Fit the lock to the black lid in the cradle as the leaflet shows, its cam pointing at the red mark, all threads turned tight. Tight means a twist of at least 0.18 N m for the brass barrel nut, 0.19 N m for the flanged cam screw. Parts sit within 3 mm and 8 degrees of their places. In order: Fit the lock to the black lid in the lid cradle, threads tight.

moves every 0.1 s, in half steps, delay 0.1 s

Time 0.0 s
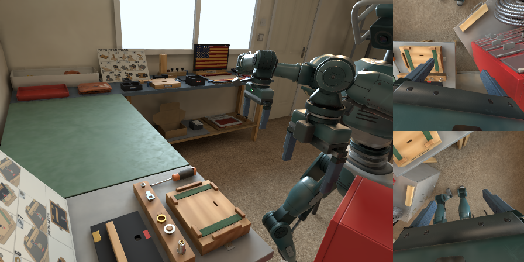C526 R556588456500600500467500594110e557551529 L564580362500600499534499406110e628542328

hold
B501499500
B502495499
B504491497
B506486496
B509482495
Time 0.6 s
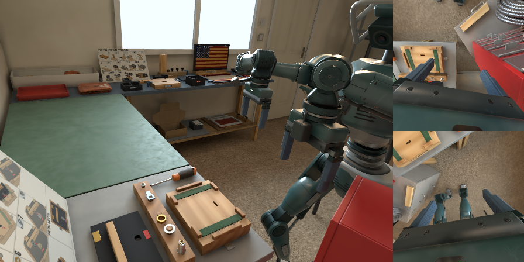C526 R554588458500600500467500595110e555551533 L561580364500600499533499406110e624542331

B511478494
B512474493
B513471492
B515468491
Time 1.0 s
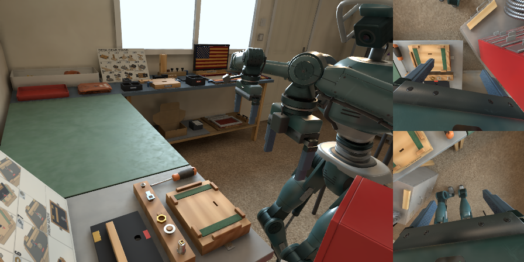C526 R547588468500600500469500595110e548551544 L552580374500600499531499405110e613542341

B516466490
B517464490
B517463489
B517462489
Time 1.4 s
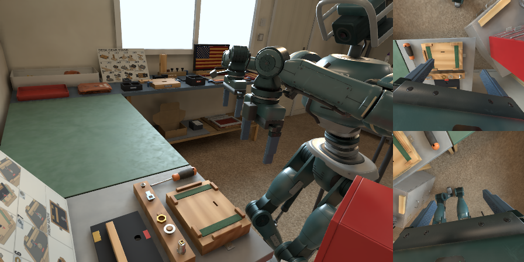C526 R535588484500600500472500596110e539551560 L538580389500600499528499404110e598542354

B517462489
B517463490
B517464490
B516466491
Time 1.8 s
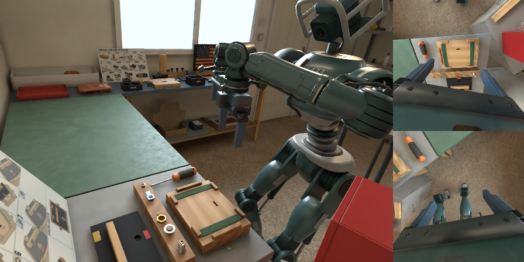C526 R524588501500600500475500597110e530551576 L523580407500600499525499403110e583542369

B515468491
B513471492
B512474492
B511477493
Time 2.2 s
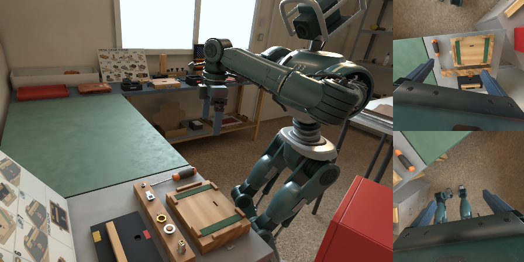C526 R515588515500600500478500597110e523551590 L512580421500600499523499403110e571542382

B509481495
B507485496
B505490497
B502494498
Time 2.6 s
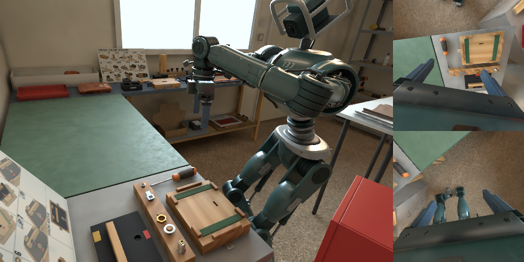C526 R510588524500600500479500598110e520551597 L505580430500600499521499402110e564542388

B503498500
B511497500
B524494500
B538490500
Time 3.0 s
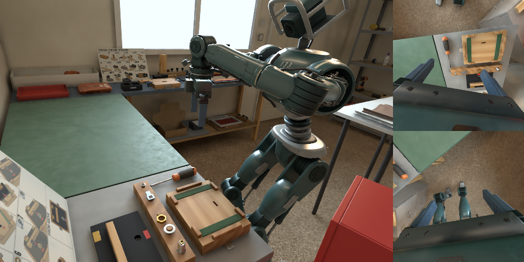C526 R507588525500600500479500598110e515551598 L502580430499600499521499402110e559542389

B548487500
B555485500
B558484500
B559484500
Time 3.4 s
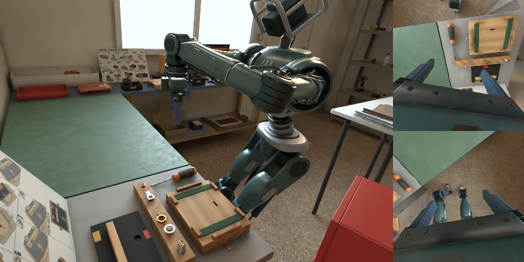C526 R485588526500600500479500598110e491550599 L480580432500600499521499402110e536542390

B555486500
B549488501
B539490501
B527492500
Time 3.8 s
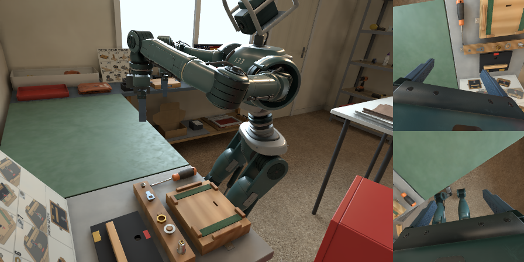C526 R460588527500600500479500598110e469551600 L456580433500600499521499402110e513542391

B513496499
hold
hold
hold
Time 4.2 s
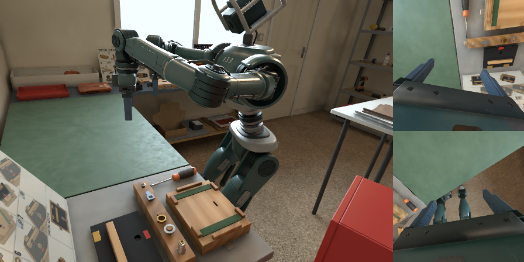C526 R455588528500600500479500598110e465551600 L450580433500600499521499402110e510542392

hold
hold
hold
hold
hold
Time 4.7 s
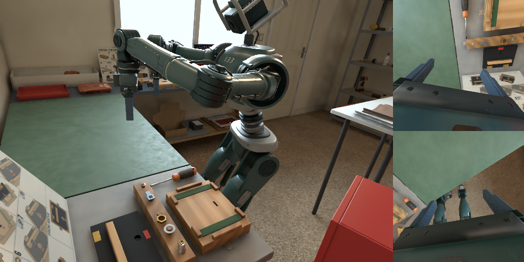C526 R456588528500600500479500598110e465551600 L451580433500600499521499402110e510542392

L500502504504500500500
L500506512508498500500
L499510518512498500500
L497512526518496503500
L497514532524494503500
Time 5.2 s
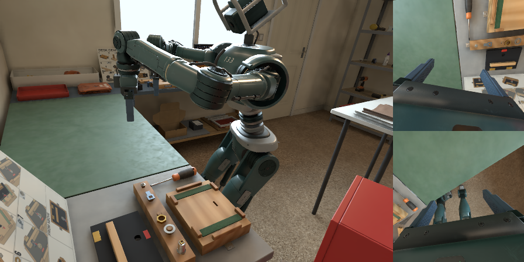C526 R455588528500600500479500598110e465551600 L450581436499600506522506403110e510544391

L497514538530492501500
L497512546536490501500e510520490
L496510550540488501500e516520487
L496506554544484501500
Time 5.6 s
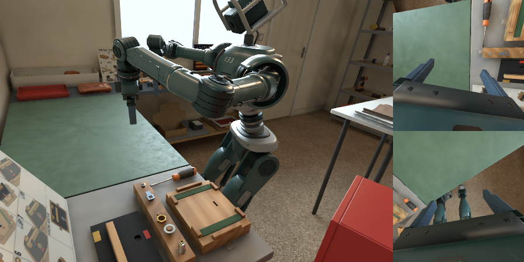C526 R455588528500600500479500598110e465551600 L449584445496596529528529409110e513549389

L492498556548480500500
L490488554552478498500
L486480550556472496500
L483472543560468494500e531530483
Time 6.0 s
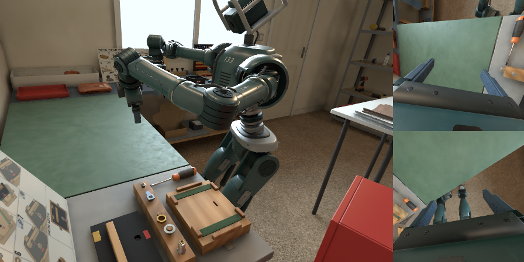C526 R455588528500600500479500598110e465551600 L448583457490579561541559431110e517557386

L477464531562464492500
L469456517564458490500
L462452501564454486500
L455452481567450484500
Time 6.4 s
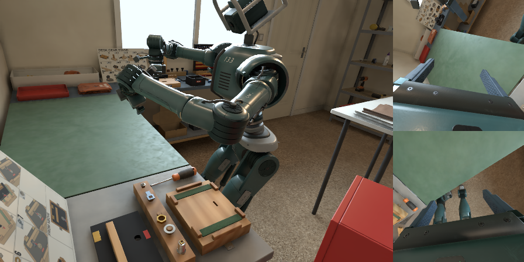C526 R455588528500600500479500598110e465551600 L442575463471545585559578479110e524564383

L451454460567446480500
L448462436567444476500
L447474414567440474500e546518487
L447490392565436472500
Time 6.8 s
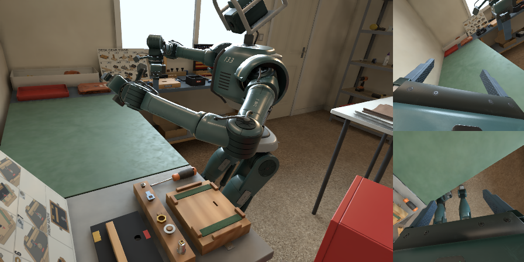C526 R455588528500600500479500598110e465550600 L431566452440509580566562542110e534570380

L454508374563434470500
L464528361561432468500
L479548349559430464500
L497566348555430462500
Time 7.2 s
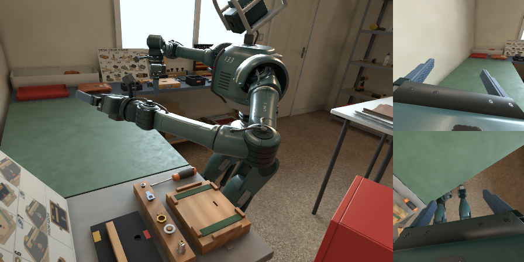C526 R455588528500600500479500598110e465550600 L423569424409497541540517590110e545572378

L517582346551428460500e550496492
L537598349547428459500e546494493
L559610354545426457500e542486493
L580610362543426455500e538484495
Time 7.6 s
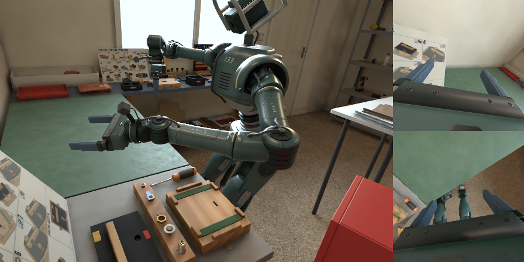C526 R455588528500600500479500598110e465551600 L429588391402519491486475596110e555570376

L602610373542424451500
L618604388542426451500
L621588408539430455500
L614568428537436461500
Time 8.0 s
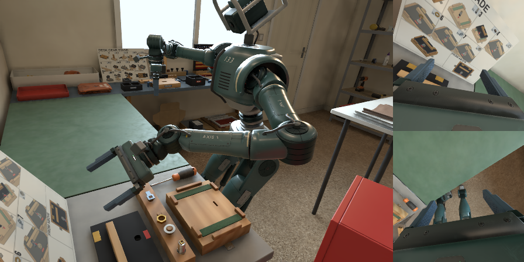C526 R455588528500600500479500598110e465550600 L452611365431558456430463561110e562564375

L604548445537442467500
L591532461537448473500e508472496
L579520472535452477500e508472496
L571512482535456481500
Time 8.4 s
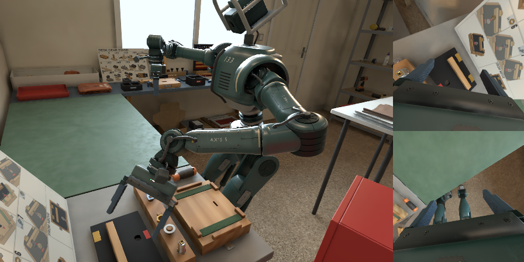C526 R455588528500600500479500598110e465551600 L474620355467582454406471516110e565558375

L564508492534460485500
L558504498532462489500
L552500504530466489500
L546498507528470491500
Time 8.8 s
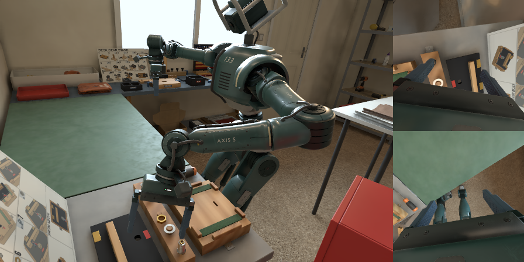C526 R455588528500600500479500598110e465551600 L487622353488594469404481480110e567555375

L538496509526472493500
L534494511524474495500
L528494513522478495500
L524494511520484495500
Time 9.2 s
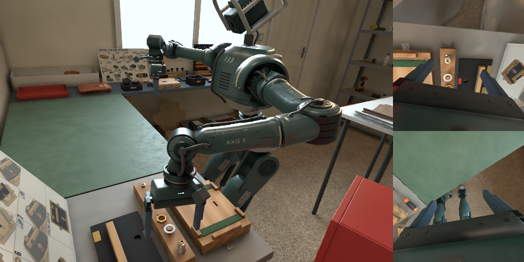C526 R455588528500600500479500598110e465551600 L496621356497599487410492458110e570552375

L518494509516486497500
L512494508512488498500e506498500
L510496508510492498500e504500500
L506498504506496500500e502500500
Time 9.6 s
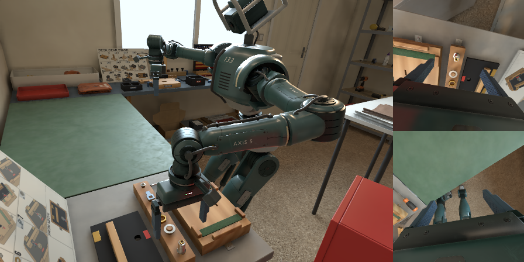C526 R456588528500600500479500598110e465551600 L499620358500600498414499449110e571552376

L502498500502498500500e502500500
hold
hold
hold
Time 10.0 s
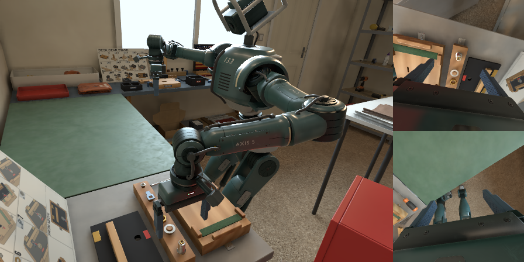C526 R455588528500600500479500598110e465551600 L500619358500600500415500447110e571552376

hold
hold
L502502502
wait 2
L500502498500500500460
L500516498500500500460
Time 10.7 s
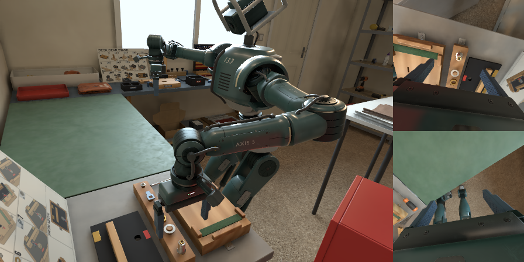C526 R455588528500600500479500598110e465551600 L500620358500600500415500447104e571551376

L500532498500500500460
L502550498498500500460
L502560498498502500460
L500556498500502500460
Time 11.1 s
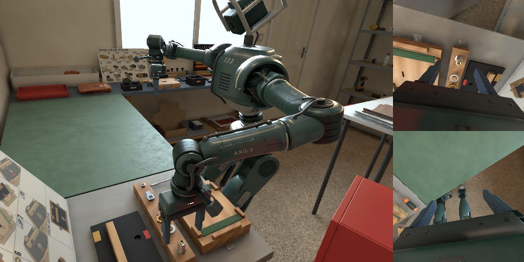C526 R455588528500600500479500598110e465551600 L500630358500600499415500448068e570554375

L500544498500500500466
L500536500
L500530500
L500518500
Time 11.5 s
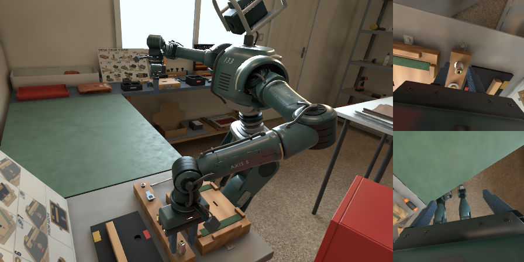C526 R455588528500600500479500598110e465551600 L500638357500600499414500448034e568556375

hold
hold
L500498500500500500466
hold
hold
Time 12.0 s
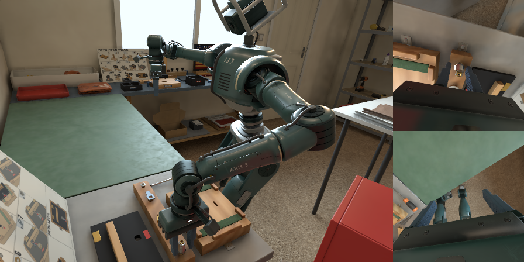C526 R455588528500600500479500598110e465551600 L500639357500600499414500448029e568557375

hold
hold
hold
hold
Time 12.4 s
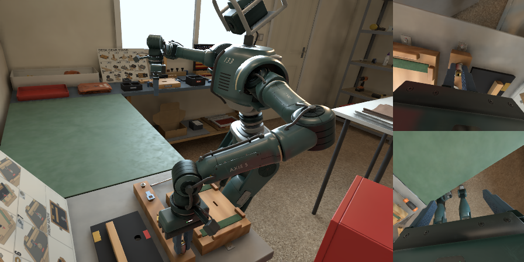C526 R455588528500600500479500598110e465551600 L500639357500600499415500448016e568557375

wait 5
L500486500
L500470500
L500452500
L502444502
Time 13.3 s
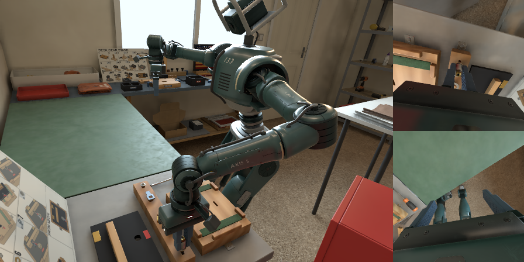C526 R455588528500600500479500598110e465551600 L500633357500600499415500448016e569555375

L508452512
L513468524
L523486541
L530498553
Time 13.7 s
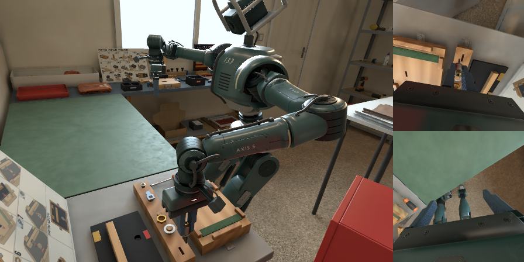C526 R455588528500600500479500598110e465551600 L503625363500600499415500448016e573549376

L534504561
L534506563
L534506561
L534506559
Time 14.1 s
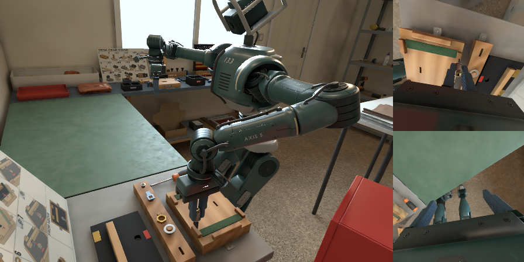C526 R455588528500600500479500598110e465551600 L510627376500600499414499448016e579542378

L534504561
L536504561
L536506561
L534506559e516488509
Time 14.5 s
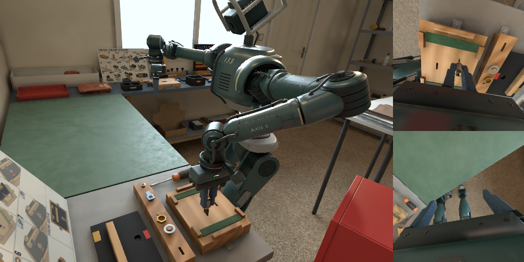C526 R455588528500600500479500598110e465551600 L518628390500600499415499448016e583537380

L532504557
L528504553
L523508539
L513508522
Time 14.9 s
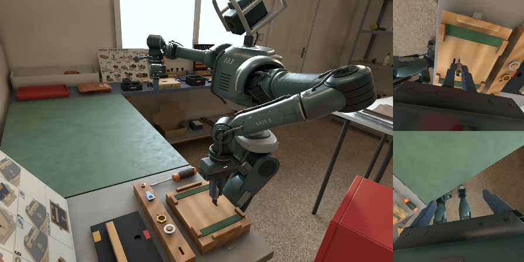C526 R455588528500600500479500598110e465551600 L524629401500600499415499448016e585535382

L506506510
hold
hold
hold
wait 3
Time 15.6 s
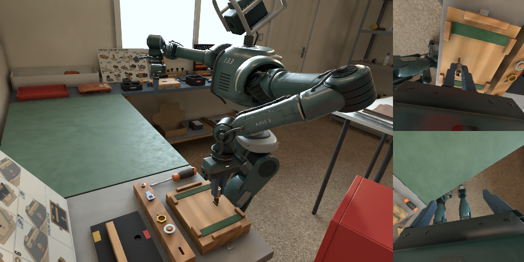C526 R455588528500600500479500598110e465551600 L524630402500600499414500448016e584535382

L498500500500498500500
L498504500
L498510498498500500500
L500514500
L502510500
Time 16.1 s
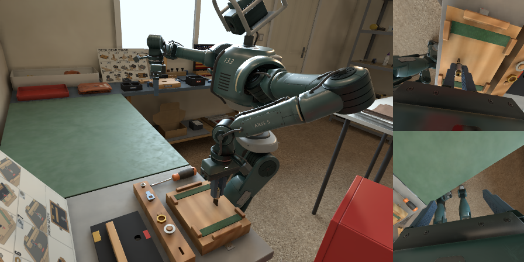C526 R455588528500600500479500598110e465551600 L524632402500600499415499448016e583536381

hold
L500500500
hold
L500502500
L500510500
L500518500
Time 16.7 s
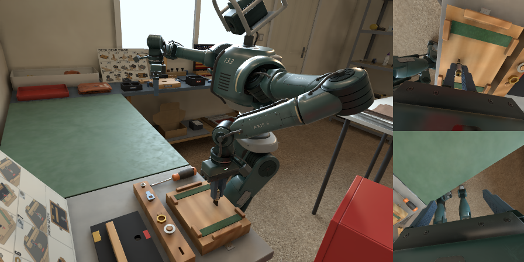C526 R455588528500600500479500598110e465551600 L524633402500600499415499448016e583537380

L500522500
L500522500
L500516500
L500510500
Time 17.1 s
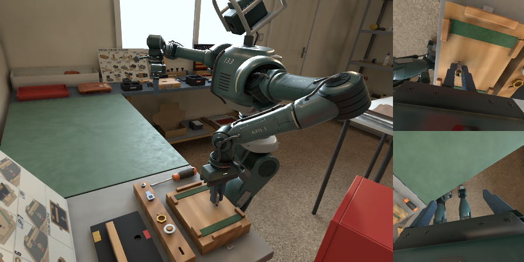C526 R455588528500600500479500598110e465551600 L524637402500600499415499448016e581540379

hold
hold
hold
L500500500500500500518
hold
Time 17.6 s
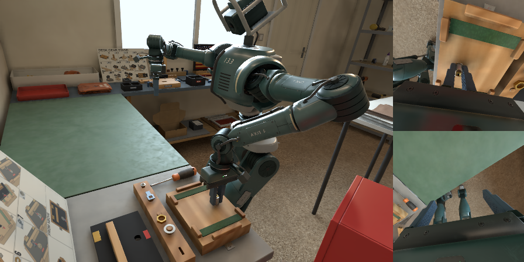C526 R455588528500600500479500598110e465551600 L524638402500600499415499448016e580540379

hold
hold
hold
hold
L500492500
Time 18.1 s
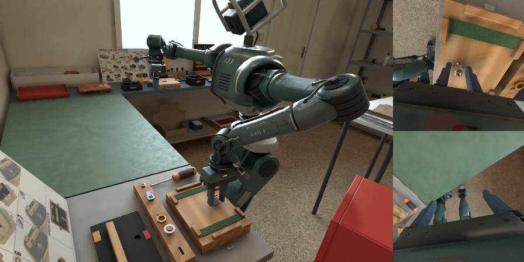C526 R455588528500600500479500598110e465551600 L524638402500600499415499448034e580540379

L500474500
L496458498
L490446494
L472452485500500500510
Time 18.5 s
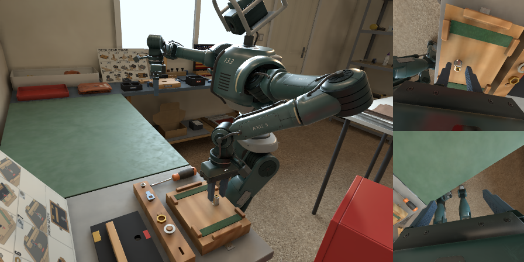C526 R455588528500600500479500598110e465551600 L523630401500600498415499448034e583536381

L447474470
L425492458
L415498451502500500500
L411500451
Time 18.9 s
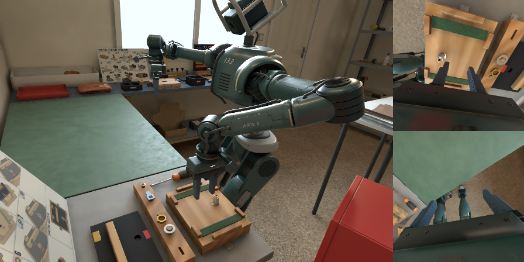C526 R455588527500600500479500598110e465551600 L509626393500600499415500448044e577545377

L409500451
L408500449
L410500449
L410500449e424558502
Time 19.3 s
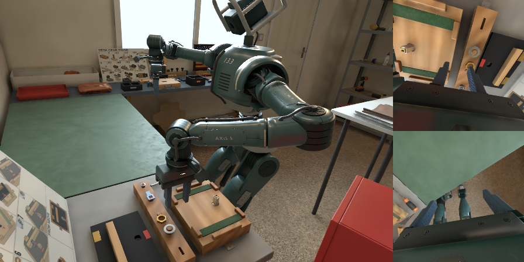C526 R455588528500600500479500598110e465551600 L489626382500600500415500447044e563561375

L410500449
L408500447
L410502447
L413504451
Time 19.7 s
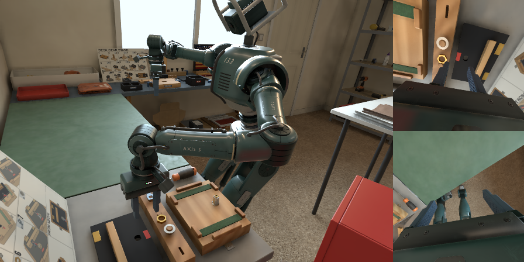C526 R455588528500600500479500598110e465551600 L470626370501600500415501447044e544571378

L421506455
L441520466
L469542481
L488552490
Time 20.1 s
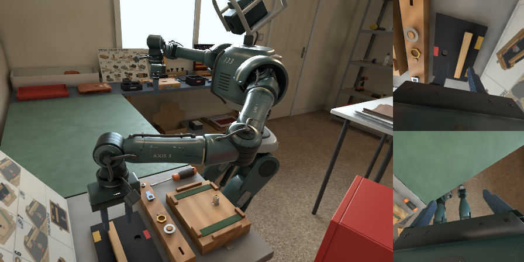C526 R455588528500600500479500598110e465551600 L457631363501600500415500447044e529575383

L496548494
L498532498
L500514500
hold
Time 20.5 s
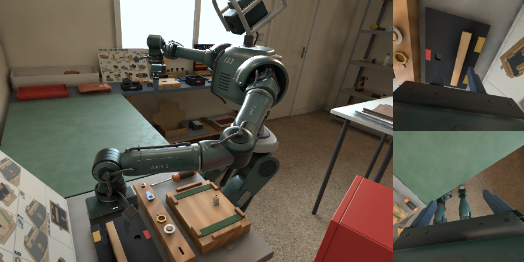C526 R455588528500600500479500598110e465551600 L457638363500600499415500447044e528577384

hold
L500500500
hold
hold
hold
